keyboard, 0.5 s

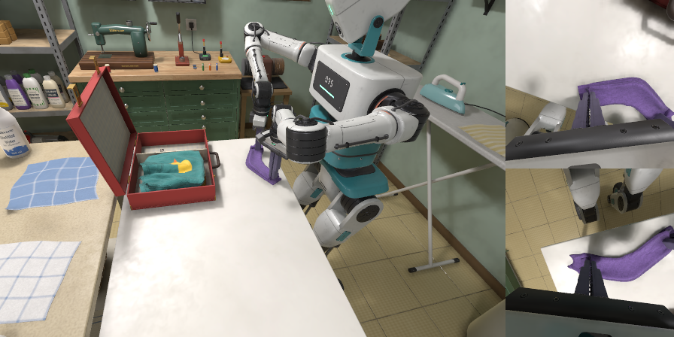R 70 656 960, 0 100 0, -16 0 -99, 3. L 126 656 778, 0 100 0, -69 0 72, 4. Base. Camera 681, 4 63 78, 100 -7 0

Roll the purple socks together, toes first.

R> d1 f1 w3 z14 L> d3 f1 s4 z13
